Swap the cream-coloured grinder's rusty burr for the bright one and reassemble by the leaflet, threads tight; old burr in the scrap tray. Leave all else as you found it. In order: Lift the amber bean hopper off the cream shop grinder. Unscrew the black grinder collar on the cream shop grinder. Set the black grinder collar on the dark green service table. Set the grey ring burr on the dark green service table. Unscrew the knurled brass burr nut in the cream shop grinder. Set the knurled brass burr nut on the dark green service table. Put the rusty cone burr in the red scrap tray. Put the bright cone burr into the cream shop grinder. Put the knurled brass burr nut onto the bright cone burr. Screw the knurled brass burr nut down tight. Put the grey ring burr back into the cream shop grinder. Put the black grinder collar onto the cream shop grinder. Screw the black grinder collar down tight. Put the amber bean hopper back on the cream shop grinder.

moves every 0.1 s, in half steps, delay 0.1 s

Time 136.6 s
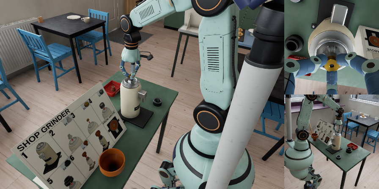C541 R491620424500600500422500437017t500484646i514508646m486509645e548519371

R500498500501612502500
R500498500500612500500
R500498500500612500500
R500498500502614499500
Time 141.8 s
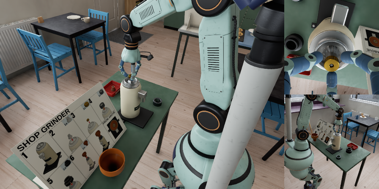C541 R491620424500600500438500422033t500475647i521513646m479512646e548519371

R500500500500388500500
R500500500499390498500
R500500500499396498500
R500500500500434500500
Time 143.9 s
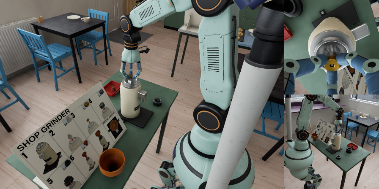C541 R491620424500600500498500400017t500484645i515508646m486509645e548519371

R500498500502612499500
R500498500502612499500
R500498500500612500500
R500498500501614502500
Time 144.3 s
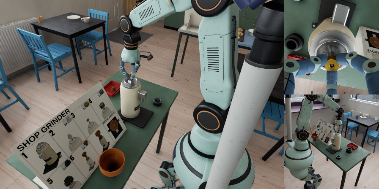C541 R491620424500600500424500435017t500484645i515508645m486509645e548519371

R499498498500614500500
R499498498500614500500
R500498500500612500500i474488482
R500498500502612499500
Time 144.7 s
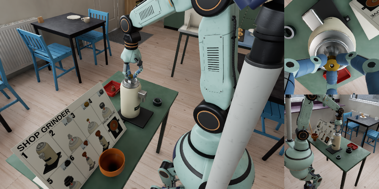C541 R491620424500600500401500516017t500484645i515508645m486508645e548519371

R500498500502614499500
R498498501501614502500
R498498501501612502500
R498498501502612499500
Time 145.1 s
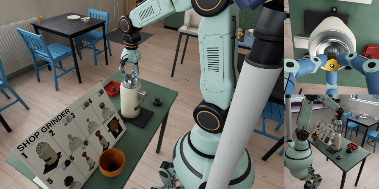C541 R491620424500600500447500585017t500484646i514508645m486508645e548519371

R498498501502614499500
R500498500501614502500
R500498500501612502500
R498498501500610500500
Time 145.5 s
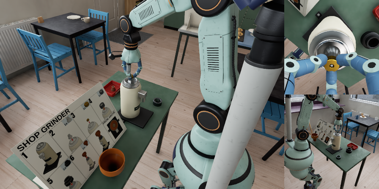C541 R491620424500600500529500596017t500484645i514508645m486508646e548519371

R498498501502602499500i474487483m525483481
R500498500502588499500
R500498500501572502500
R500498503501560502500i472490482m523481481
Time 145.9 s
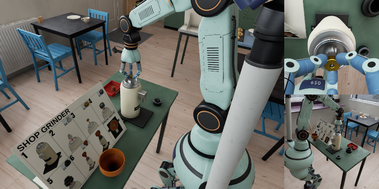C541 R491620424501600500587500550017t500484645i516507645m487510645e547519371

R500498503500548500500
R501498502500538500500i471493482m521478481
R502498499500522500500m521476481
Ri472496484m520474481
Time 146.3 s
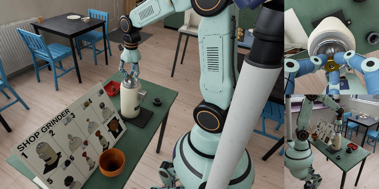C541 R491620424500600500599500515017t500484645i515504645m488513645e548519371

Ri471498484
Rm519472481
Rt500516492i478495488m518480485
Rt500505498i492499497m506493497
R502496499t500499500i501501500m499500500
R500494500t500497500i502502500m497501500
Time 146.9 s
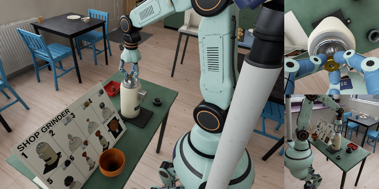C541 R491620424500600500599500512019t500483646i517503645m488514646e548519371

R500488500t500496500i503503500m495502500
R506470501502498499500t500482500i514512500m483506500
R516458508500496500500t500472500i524519500m473511500
R543466525500492500500t500472500i524518501m473511500
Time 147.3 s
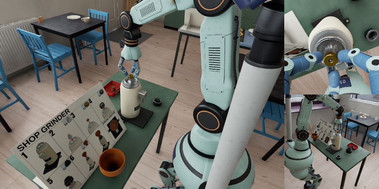C541 R492615424500600500599500513041t500471646i525510646m478517646e549518370

R572480544500488500500i516512501m482507500
R592494554499486498500
R603506558499486498500
R602526556500486500500
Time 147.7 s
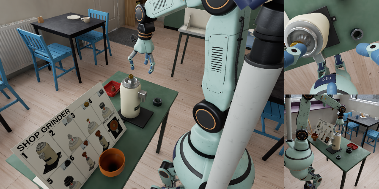C541 R508612434500600499598500521087t500448646i545525647m456526646e553517368

R598546554502484499500
R582572546500484497500
R565594537500486497500
R545610527502486499500
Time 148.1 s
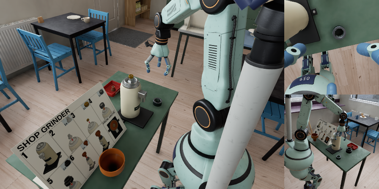C541 R527624445500600499595501532088t500448646i545526647m455526646e554518374

R529618516502486499500
R516624508502486499500
R505624504503486500500
R500626500501486502500
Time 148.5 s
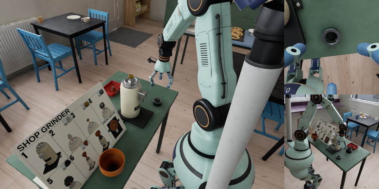C541 R533650449500600499591500542088t500448646i545526647m455526646e549523389

R499620498500490500500
R500602497
R500578497503498500500
R499542498
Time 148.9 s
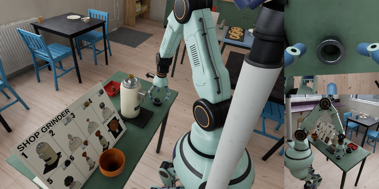C541 R533673449500600499588500547088t500448646i545526647m455526646e543534406

R499512498
hold
hold
R500512500t500506501i495497500m505497501
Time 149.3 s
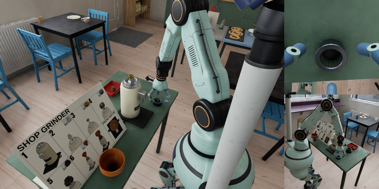C541 R533676448500600500588500547088t500448646i545526647m455526646e542537409

R499524498t500512501i490494500m510494501
R499522498t500512500i490494500m510494500
R500514500t500512500i489494500m510494500
Rt500511500i489494500m511494500
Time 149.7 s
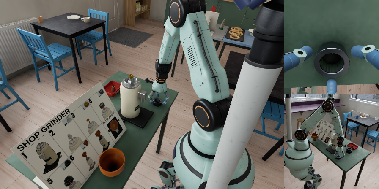C541 R533680448500600500588500547066t500460647i536520647m464521647e541539411

Rt500503499i496498499m504497499
Rt500508498i490495497m510494497
Rt500514495i483491493m517490493
Rt500517494i480489492m520488492
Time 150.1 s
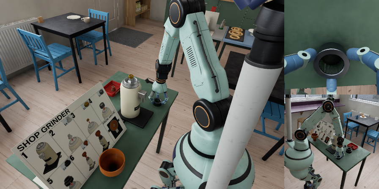C541 R533681448500600500588500547053t500466646i530517646m470517646e541540412

hold
R500496500t500515495m520489492
R500490500
R500466500i481488492
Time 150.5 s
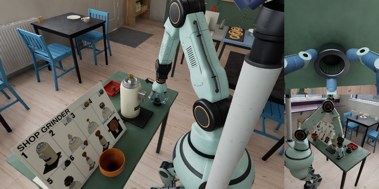C541 R533681448500600500588500547052t500467646i529517646m470517646e541540411

R500438500500496500500
R500408497500478500500
R500388497500458500500
R500380500499446498500
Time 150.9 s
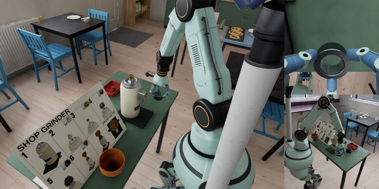C541 R533665448500600501582500557052t500467646i530517646m470517646e544532403

R500378500497438500500
R497378500497436500500
R489380496499436498500
R477384490500436500500
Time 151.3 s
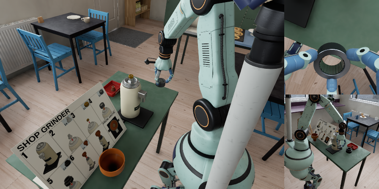C541 R533639448500600500548500588052t500467646i530517646m470518646e551522385

R464388482500436500500
R446400471499436498500
R427420459497436500500
R410446452497434500500
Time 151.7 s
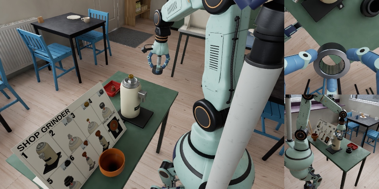C541 R523616442500600501502499600052t500467646i530517646m470518646e554517371

R399468445498434501500
R395486443498436501500
R398496444498436501500
R414502452498436501500
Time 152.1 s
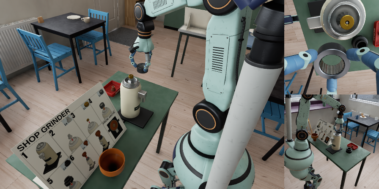C541 R502610430500600501455500589051t500467646i530517646m470518646e554517367

R435500466498440501500
R464500482498462501500
R488500494498486501500
hold
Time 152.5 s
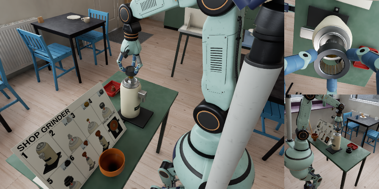C541 R491610424501600501427500569051t500467646i530517646m471518646e550517369

hold
R500510500
R500522497
R500528497
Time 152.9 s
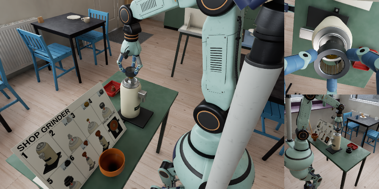C541 R491612424500600500427500568051t500467646i530517646m471518646e550518369

R500526500
R500526500
R500526500
R500522500
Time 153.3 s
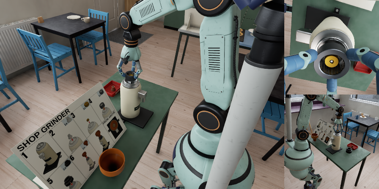C541 R491618424500600500427500568051t500467646i530517646m471518646e549518370

R500514500
R502512499
R502512499
R500512500
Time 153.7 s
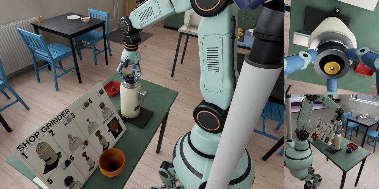C541 R491622424500600500427500568051t500467646i530517646m471518646e547519372

R500510500
R500506500
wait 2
Rt500507498i490494497m510494497
R500500500t500501500i499500500m501500500
R500498500t500498500i502501500m498501500
R500490500t500496500i503502500m497502500
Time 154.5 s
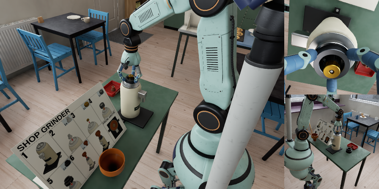C541 R491623424500600500427500568053t500466646i530517646m470518646e547519372

R500466500t500489500i509505500m491505500
R501444504500498500500t500484500i513508500m487507500
R499448526500492500500t500488500i510506500m490506500
R497464552500484500500i506504500m494503500
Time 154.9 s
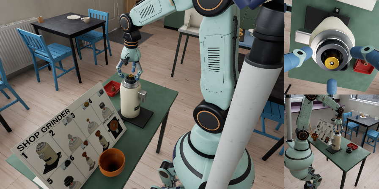C541 R491617424500600500427500568073t500455646i538522646m462522646e549518370

R493482585500480500500
R492496610500480500500
R491514619500480500500
R491532616500480500500
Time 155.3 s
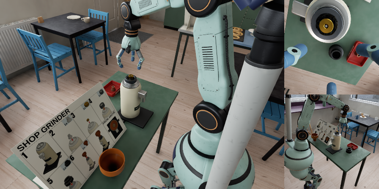C541 R490612441500600500418500557085t500449646i544525646m456525646e544522379

R494556602500480500500
R494580586503480500500
R495600564503480500500
R497612542503480500500
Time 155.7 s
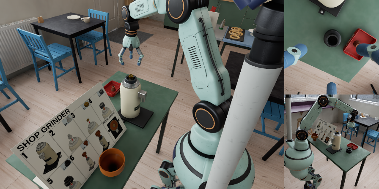C541 R488623464500600499410500544085t500449646i544525646m456525646e535532397

R498616524501480502500
R498620511501480502500
R500620503503484500500
R499618498503488500500
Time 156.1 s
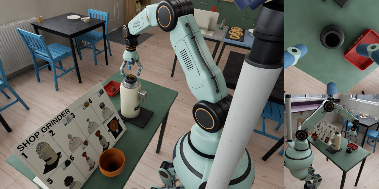C541 R488648470500600499405500530085t500449646i544525646m456525646e529543408

R499598498501492502500
R500572497
R502538499
hold
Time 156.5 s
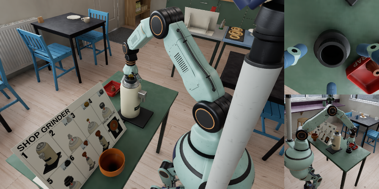C541 R488669470500600499403500524085t500449646i544525646m456525646e525552414

hold
hold
R499516498t500506500i495497500m505497500
R497528500t500512500i489494500m511494500
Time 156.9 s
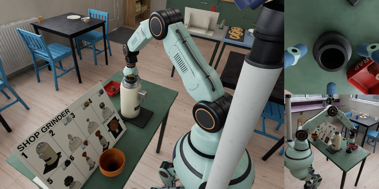C541 R488671470500600500403500524085t500449646i544525646m456525646e524553414

R497526500t500512500
R499516498t500512500i490494500m510494500
R502508499t500511500i490494500m510494500
R500502500t500503499i496497499m504497499
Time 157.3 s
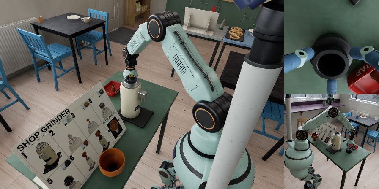C541 R487676470500600500403500524061t500463646i534520646m466519646e523555416

Rt500508497i488493496m512493496
Rt500516494i479488491m522487490
R500500500t500521493i475486489m526485488
Rt500520493
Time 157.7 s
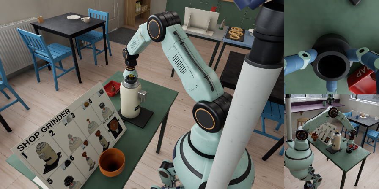C541 R487676470500600500403500524050t500467645i529516645m471516646e523556416

R500498500
R500490500
R500462500
R500430500500494500500
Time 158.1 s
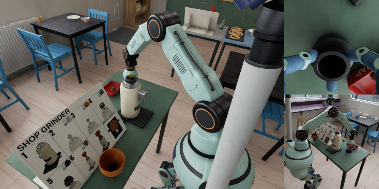C541 R487675470500600500403500524049t500468646i528516645m471516646e523555415

R500398500500464500500
R500376500499432498500
R500366500499414498500
R500366497499408498500
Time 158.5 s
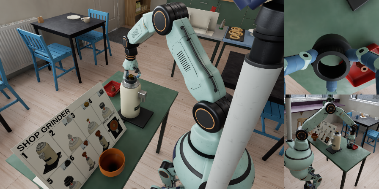C541 R487655470500600500400500498049t500468646i528516645m471516646e528545409

R501366492499406498500
R500370480499408498500
R503378460498408501500
R503390438497408500500
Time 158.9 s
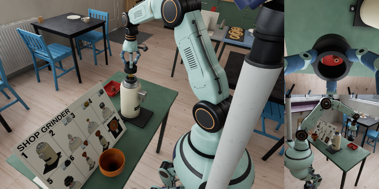C541 R487625468500600501425500434049t500468646i528516645m471516646e534535400

R506414411499408498500
R508444390499408498500
R508472377497408500500
R507492372497408500500
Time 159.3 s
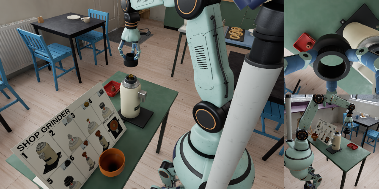C541 R489606449500600501485501401049t500468646i528516645m471516646e542524383

R506500391497408500500
R505502416499414498500
R504502455499446498500
R502500486497482500500
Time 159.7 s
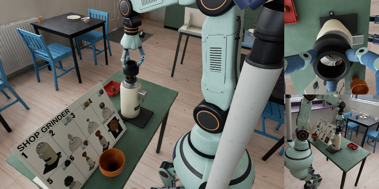C541 R491605426500600501551501414049t500468646i528516645m471516646e551517368

hold
hold
R498512501
R498522501i475488489m524485489
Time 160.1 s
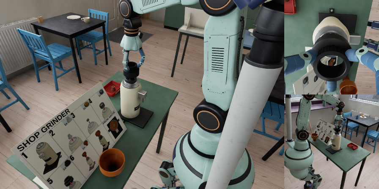C541 R491605424500600500558500419049t500468646i528516645m471516646e552517368

R500526500
R500524500
R500520500
R500518500
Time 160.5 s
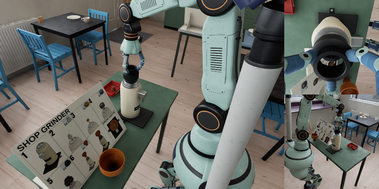C541 R491611424500600500558500418049t500468646i528516645m471516646e550518369

R500520500
R500524500
R500520500
R500514500500502500500
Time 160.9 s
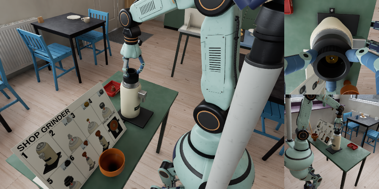C541 R491615424500600500558500418049t500468646i528516645m471516646e549518370

R500506500501512502500
R500502500500526500500
R500504500500548500500
R500504500500570500500
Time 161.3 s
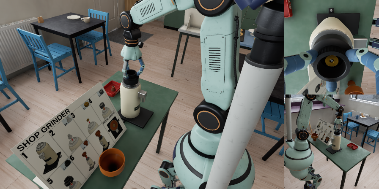C541 R491617424500600500550500413049t500468645i528516645m471516646e549518370

R499502498500592500500
R499504498500610500500
R499504498500616500500
R499502498500618500500
